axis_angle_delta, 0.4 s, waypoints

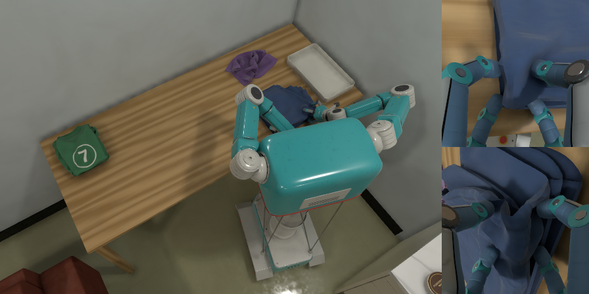R 394 -191 840, 70 21 -69, -70 42 -58, 57, tips 0 -35 123, 35 0 123, 0 35 123, -35 0 123. L 335 9 839, 72 8 -68, 62 -50 60, 38, tips 0 27 122, 25 0 123, 0 -25 123, -25 0 123. Base. Camera -478 500 2351, 46 -11 -88, -24 -97 0

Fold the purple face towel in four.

right position: -0.5 -0.2 0.0; rotation: -0.31 0.95 0.00 1.7; gripper: 5.6; thumb: 0.0 0.0 0.0; index: 0.1 0.0 0.0; middle: 0.0 0.0 0.0; ring: -0.1 0.0 0.0
left position: -0.5 -0.1 0.1; rotation: -0.22 0.98 -0.01 3.2; gripper: 3.8; thumb: 0.0 -0.1 0.0; index: 0.0 0.0 0.0; middle: 0.0 0.0 0.0; ring: 0.0 0.0 0.0
base: 0.0 0.0 0.0
